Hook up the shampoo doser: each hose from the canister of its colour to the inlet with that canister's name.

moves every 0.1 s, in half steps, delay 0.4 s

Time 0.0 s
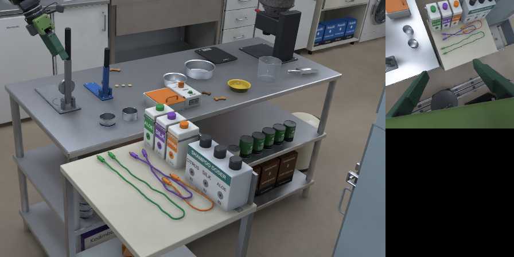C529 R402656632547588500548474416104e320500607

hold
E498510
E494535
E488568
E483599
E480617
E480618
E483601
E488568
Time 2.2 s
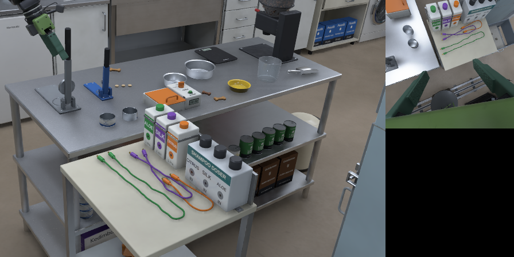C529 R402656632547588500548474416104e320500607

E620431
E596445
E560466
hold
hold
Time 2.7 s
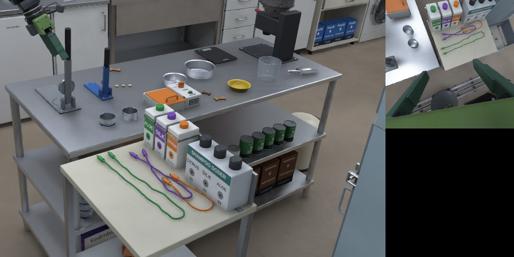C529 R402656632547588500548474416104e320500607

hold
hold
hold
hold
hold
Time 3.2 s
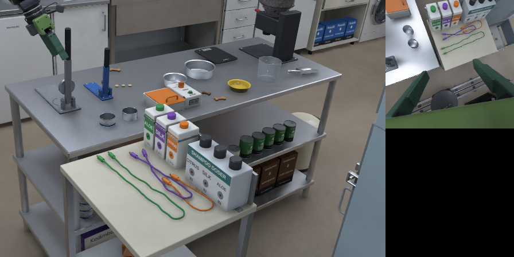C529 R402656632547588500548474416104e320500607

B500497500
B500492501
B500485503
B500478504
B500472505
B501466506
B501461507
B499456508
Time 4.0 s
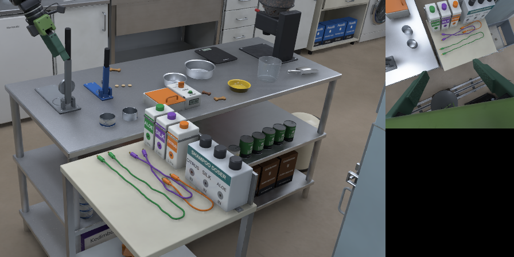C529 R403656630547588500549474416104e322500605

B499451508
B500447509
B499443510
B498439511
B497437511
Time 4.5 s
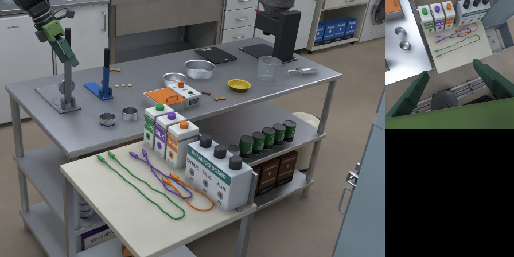C529 R414656619547588502551474418104e333500591

B497435511
B497433512
B496432512
B495432512
B494432512
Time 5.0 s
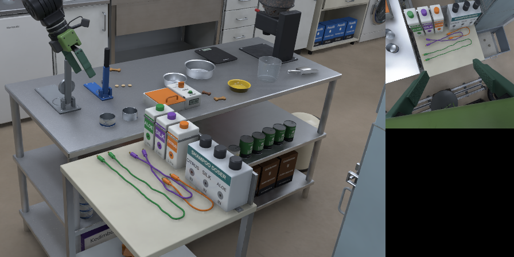C529 R430656599547588503554474420104e350500568

B494433512
B494435511
B493437511
B492440511
B493443510
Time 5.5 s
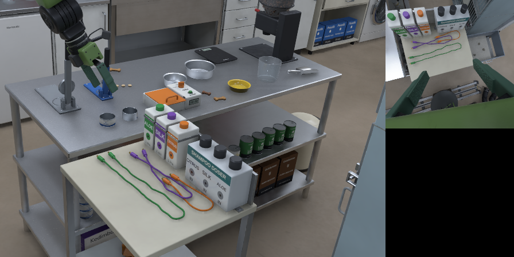C529 R449656576547588506557474422104e371500542

B493447509
B493451508
B494456508
B494461507
B494467506
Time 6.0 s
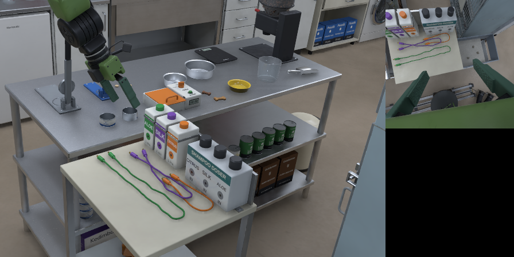C529 R466656554547588508561474425104e390500517

B495473505
B497479504
B498485502
B498491501
hold
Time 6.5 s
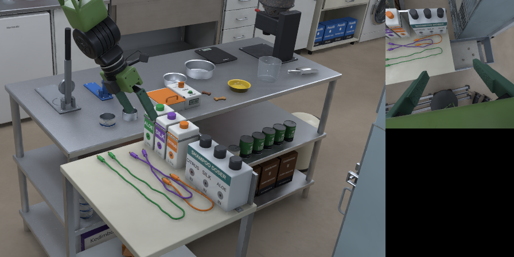C529 R478656539546588509563475426104e402500500

hold
hold
hold
hold
hold
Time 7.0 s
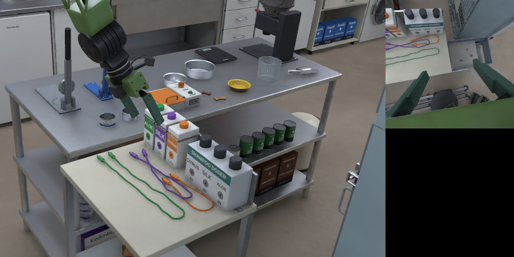C529 R482656534546588509563475427104e407500494

hold
R500502500
R500508500e500508500
R500516500e498516499
R500524500e498524499
R500530500e498532499
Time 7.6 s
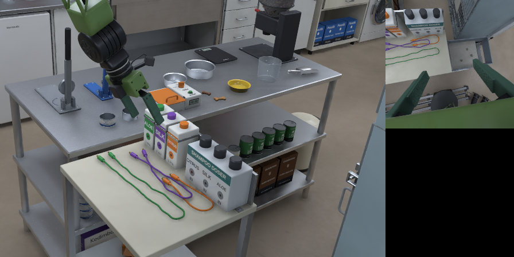C529 R482656535546588509563474427104e406500495

R500538500e498538499
R500544500e502542501
R500550500e507544505
R500552500e510546507
R500546500e505542503
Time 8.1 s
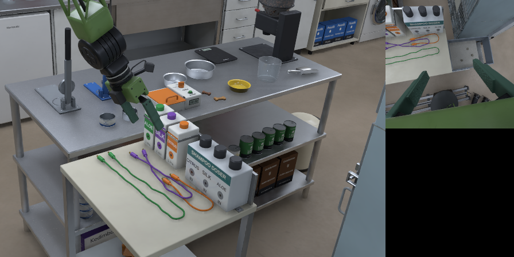C529 R482662535546588509563474427104e407505495

R500540500e500540500
R498538499e498540499
R500540500e500540500
R500538500e498540499
R500540500e500540500
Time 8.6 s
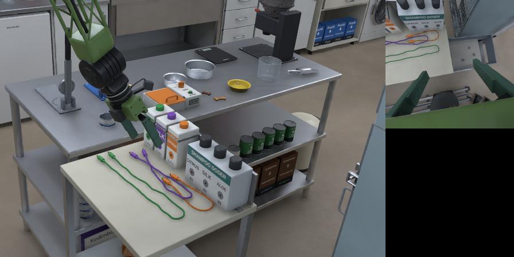C529 R482675535546588509563474427104e408517496

R500540500e500540500
R500542500e502542501
R500542500e500540500
R500540500e498540499
R500542500e500542500
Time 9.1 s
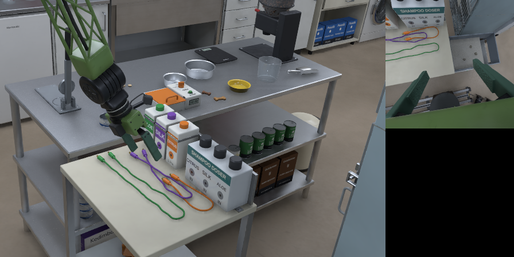C529 R482685535546588509563474427104e408528496

R500540500e498540499
R500538500e498540499
R498538499e498540499
R500542500e502542501
R500542500e500542500
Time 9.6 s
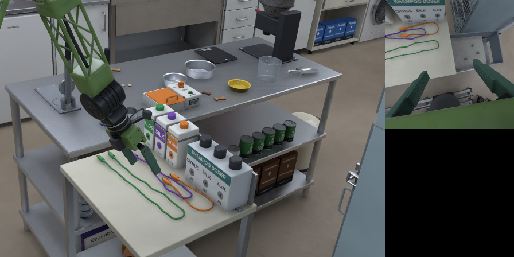C529 R482697535546588509563474427104e408540496

R500542500e500542500
R500540500e498540499
R500540500e498540499
R500540500e500540500
R500540500e502540501
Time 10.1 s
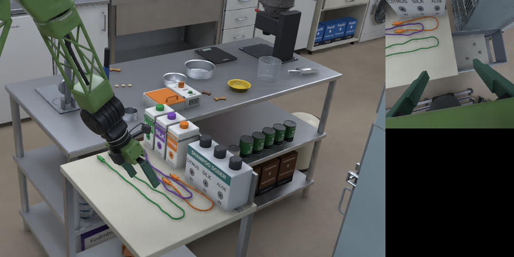C529 R482708535546588509563474427104e408551496

R500542500e502540501
R500540500e498540499
R500540500e497540498
R500542500e498542499
R500544500e502542501
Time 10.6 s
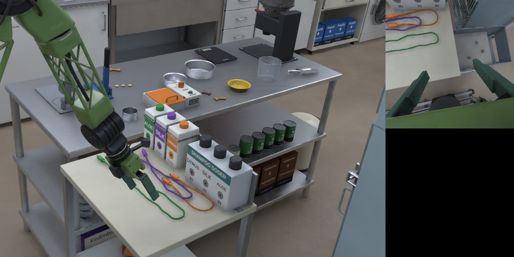C529 R482719535546588509563474427104e408562496

R500540500e500540500
R500538500e498540499
R500536500e495538497
R500530500e490536493
R500522500e492528494
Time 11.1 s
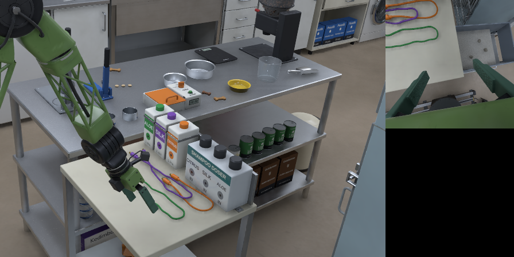C529 R482731535546588509563474427104e408574496

R500514500e497518498
R500508500
hold
hold
hold
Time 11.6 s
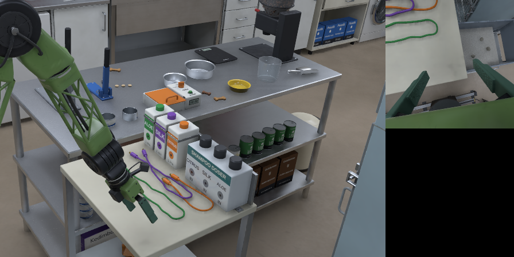C529 R482739535546588509563474427104e406583495

hold
R507498505503506500500
R513496509507516500494
R522492513514530500500
R531486519520544502488
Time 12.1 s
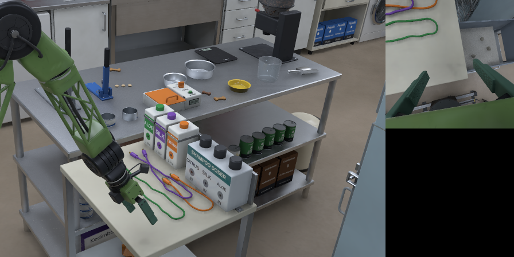C529 R482740535546588509563474427104e406584495

R536484525528558502500
R539482532535572505492
R536482535539580508500
R532482537542584510491
R528484544544584511500
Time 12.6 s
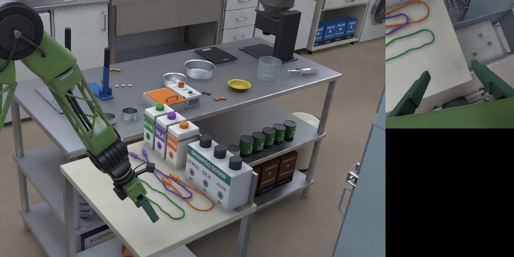C529 R486738537547588508546483413091e407585496

R524484546544584511490
R519484553544582514500
R516484558545580517490
R513482561545580519500
R510482566544578521491
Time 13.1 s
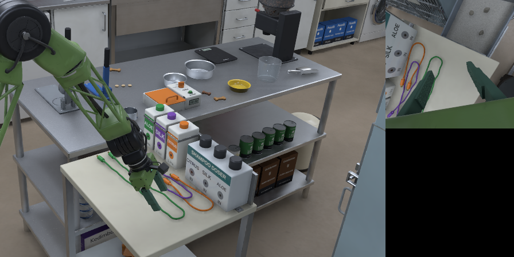C529 R496734547545589505473520406074e410587500

R506478571544576524500
R505476577544574524492
R504474581545572527500
R502470584544568528495
R503472576539558525500
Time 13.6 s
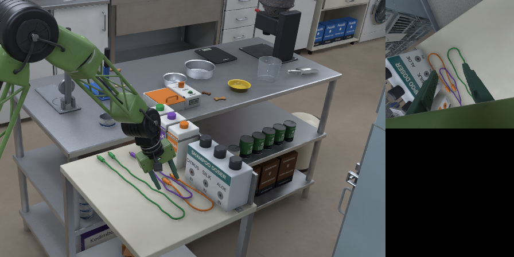C529 R500729563536593511414538466050e413589504

R502474563531546522500
R503480544523530516500
R502486526515518510500
R501492513
R499498504502502501500
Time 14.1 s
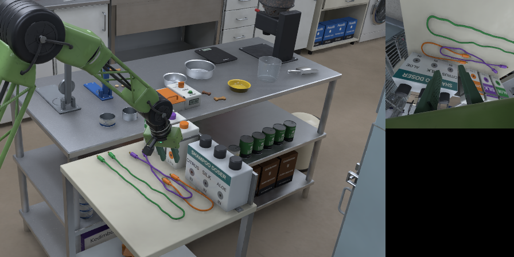C529 R501721585526592528409513539037e415591508

hold
hold
hold
R481510513500496500500
R459522527500490500500
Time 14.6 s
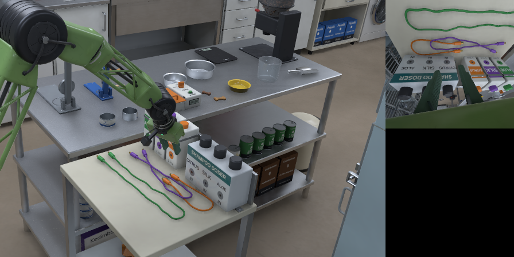C529 R501718592523591535416500554037e416592509

R436532546500474500500
R422536555500458500500
R416538556500448500500
R415538555500444500500
R416536553500444500500
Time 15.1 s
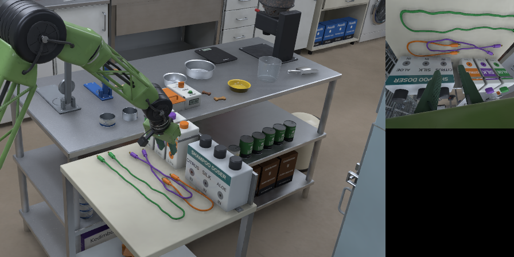C529 R497720595522591536414500552037e415592511

R416538553499444502503
R417538552499442502500
R417538552500442500500
R418536550500444500500
R418538550499444502500
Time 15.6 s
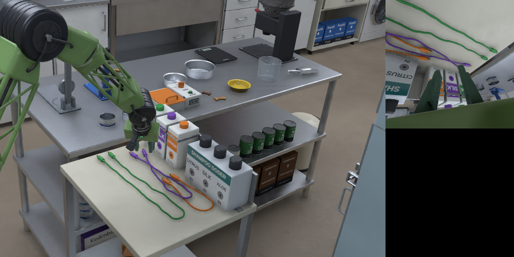C529 R474730610504591541400501507037e414595520

R418538550499448502500
R419538548500458500500
R436528538502474501500
R459518527502488501500
R481508513
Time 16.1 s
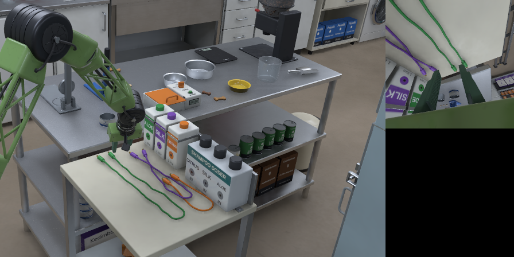C529 R451741624482591536411500455040e413602535

hold
hold
hold
hold
R494524508500498500493
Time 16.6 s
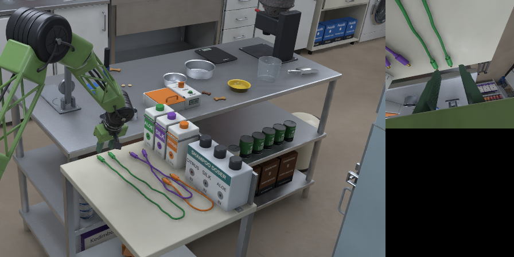C529 R437747633474591532423500436040e410606545

R490548517500496500486
R488564524498494499500
R486558520500494500500
R488546514
R493530510
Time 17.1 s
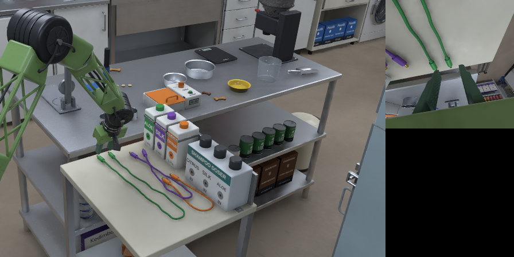C529 R436751634474591532424500436038e411607546

R495512504
R499504502
hold
R500500500500500500495
hold
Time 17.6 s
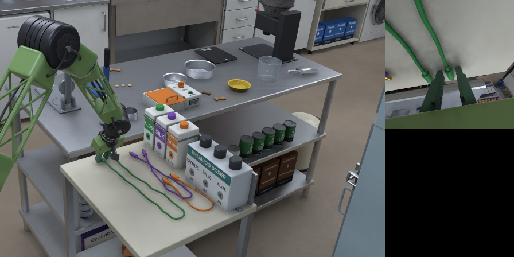C529 R433763638473591531426500433026e414615556

hold
R499502502
R499502502500500500479
hold
hold
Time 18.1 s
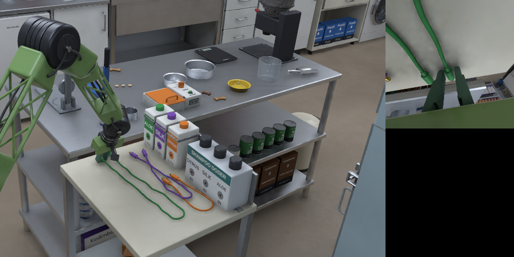C529 R433763638473591531426500433021e414616556

hold
hold
hold
hold
hold
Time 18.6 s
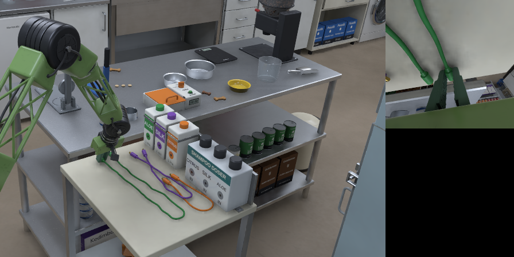C529 R433764638473591531426500433014e414616556

R504476501
R509448501500502500500
R516418502500508500500
R527402504500516500500
R539390508500530500500
R550390509500542500500
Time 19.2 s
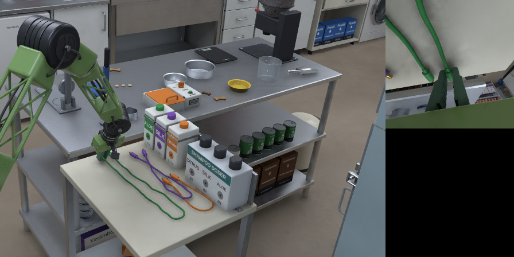C529 R434760638473591531425500433013e413615555

R561394511500548500500
R566396510500550500500
R572402502500552500500
R580412488500552500500
R589426467501552498500
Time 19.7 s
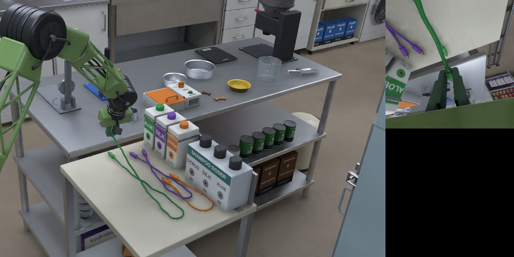C529 R444732640482591536411500455013e408604542

R591444447501552498500
R591466427500554500500
R587484415500554500500
R586496409498552499500
R582500404498552499500
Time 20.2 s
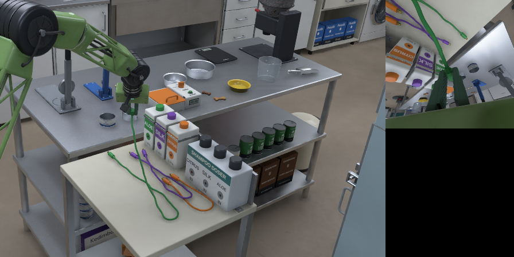C529 R466709636501591541400500502013e406596529

R582502404498552499500
R581502403498552499500
R582508404500548500500
R581520406500542500500
R576536409498532499500
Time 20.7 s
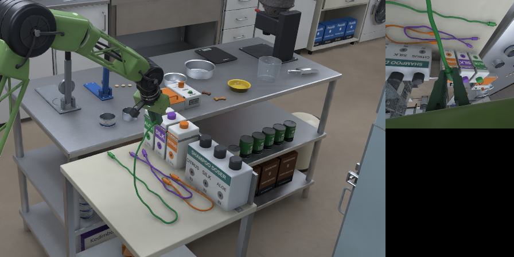C529 R489705612520591536413500550013e408591516

R570552417498520499500
R565572428
R559582437
R554590445
R549596451
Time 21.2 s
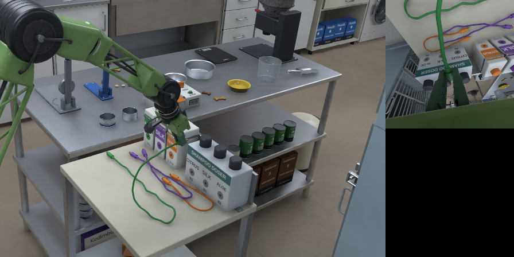C529 R511710587532591526438500579013e414591508

R550600464
R551596477
R548580497
R538560515
R528542520500502500500
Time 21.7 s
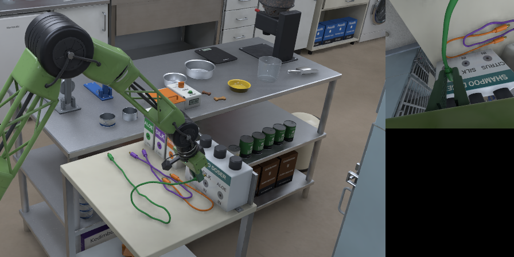C529 R526734571533591525440500580013e432598508

R520528514
R510512507
R503504502
hold
hold
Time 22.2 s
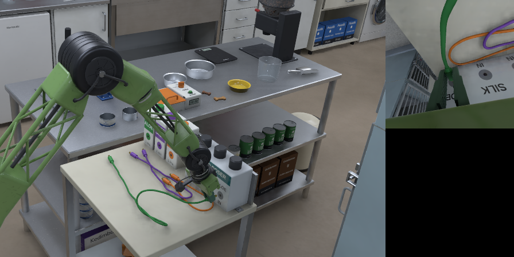C529 R537752572532591525440500580013e448610514

hold
R505500506
R511498512501498498500
R514500512
R513498509
R516500512
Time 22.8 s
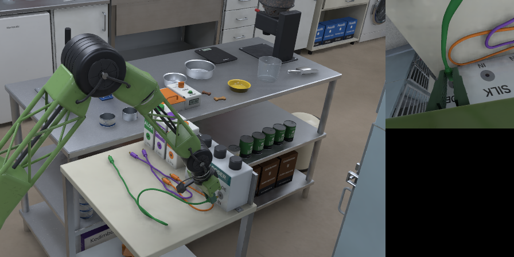C529 R538753573533591525440500580013e449612515

R517500514501500498500
R523500519503500495500
R525500520
R525500520505500493500
hold
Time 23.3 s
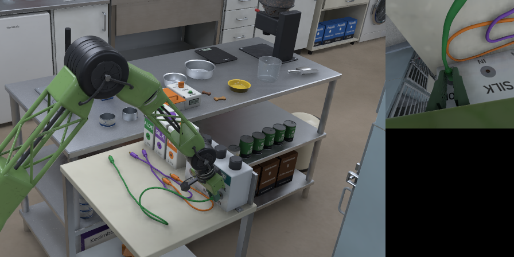C529 R541753576533591525440500580014e451614516

hold
hold
hold
hold
hold
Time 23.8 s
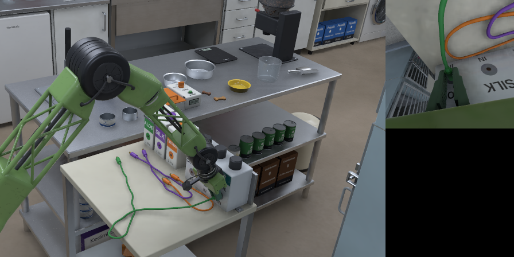C529 R543753577533591525440500580013e452615517

R510500507502500497500
R500500500501500498500
R495500497
R492500494500500500500
hold
hold
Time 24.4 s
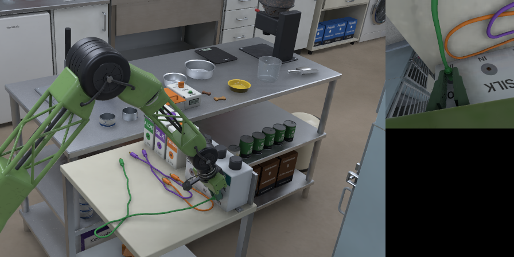C529 R543753577533591525440500580013e452615517

R493500495498500503520
R495500497
hold
R495498497
R495494497
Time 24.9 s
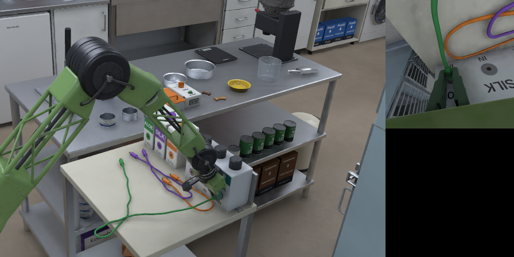C529 R543753577534590526440500580013e451614517

R495486497500500500518
R489470495
R476452496500498500500
R453450511498492499500
R431462532497486500500
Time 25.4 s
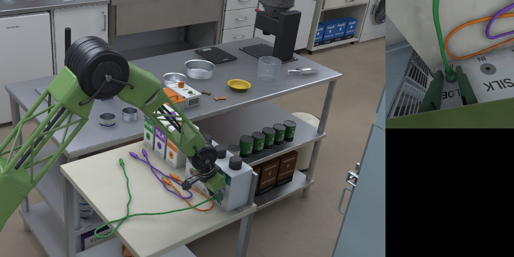C529 R542752576533591526440500580034e451614517

R412476553499472502500
R402486563500460500503
R396494568500452500500
R392496570499448502500
R392500570500448503500
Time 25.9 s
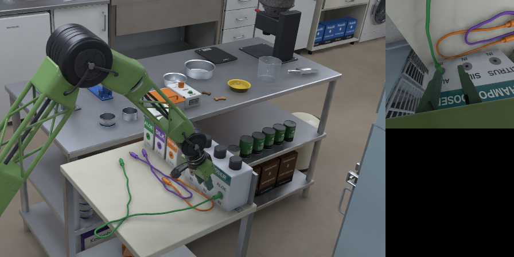C529 R530741581532591527434500575035e441606515

R390502572502448501500
R388508573502446501500
R386512571499444502500
R389518571499446502503
R388518568502446501500
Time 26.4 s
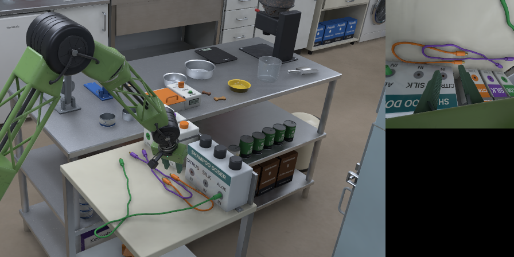C529 R501740599516591538407500537038e429602520

R392520566502452501500
R400520562499464502500
R421518550499478502500
R447512534502490501500
R473506518502496501500
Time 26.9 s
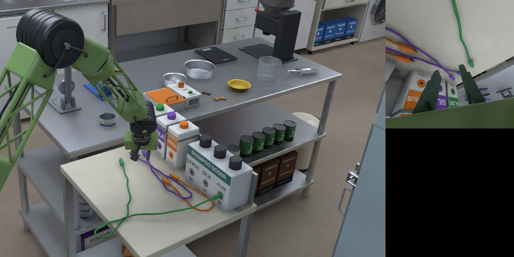C529 R470744618496591541401501488041e421603530

R491502506
hold
hold
hold
R500524510500498500492
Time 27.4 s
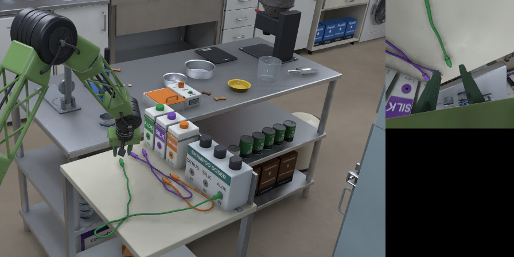C529 R454748628489591540404500473041e415605539

R499546522500496500485
R499562529500496500500
R497560525500496500500
R496548519
R496530512
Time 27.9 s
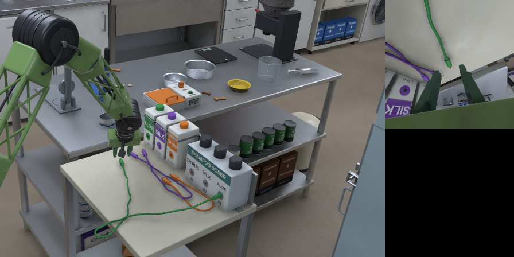C529 R454751629489591540404500472038e416606540

R497510505
R500504503
hold
R501500498500500500495
hold
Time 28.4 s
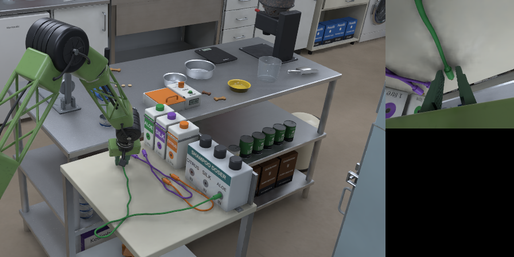C529 R454763635488591539405500470026e420615550

R500500500
hold
R500500500500500500479
hold
R500502500
